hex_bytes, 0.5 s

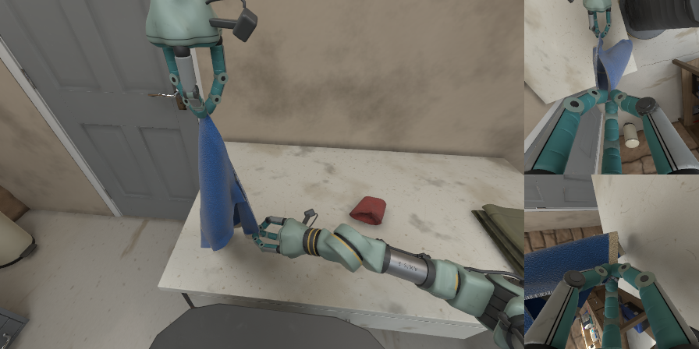R -6 525 342, -76 47 45, 9 76 -64, 0, tips 0 -7 147, 5 2 147, -10 6 148. L -97 157 332, 0 100 0, 3 0 -100, 0, tips 0 5 148, 7 -8 148, -5 -3 148. Base. Head 6 42. Camera 1420, 0 67 74, 100 0 0

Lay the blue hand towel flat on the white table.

8347E77967DE8067F9B778008008008008008008008008007F47F980A7FD8117FFAD6800800800800800800800800800800800800800800
